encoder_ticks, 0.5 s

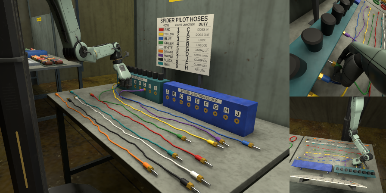R joints -42 10 85 -19 -97 120, 475 277 53, 6 36 -93, 23 -91 -34, 3, tips 23 40 128, 25 69 131, 8 54 76, -13 52 67. Torso joints 813. Base. Camera 62 -1089 415, 36 89 -29, 93 -38 0
1569,2161,3015,1836,948,3414,3,23,40,128,25,69,131,8,54,76,-13,52,67,813,0,0,2048

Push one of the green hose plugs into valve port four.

1578,2184,2983,1836,958,3406,0,23,46,126,26,62,128,8,55,76,-13,51,68,813,0,0,2048
